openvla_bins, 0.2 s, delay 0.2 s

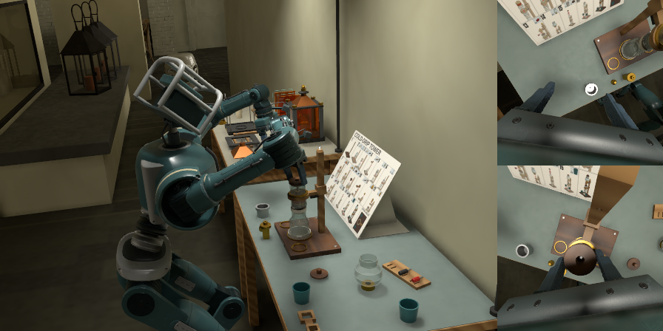R 163 47 1748, 30 83 48, 64 20 -74, 57. L 98 -74 1983, 28 93 23, -48 34 -81, 92. Base. Camera 897, -7 -93 -35

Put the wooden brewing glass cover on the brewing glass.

128 128 128 128 128 128 162 128 128 128 128 128 128 213 128 128 128
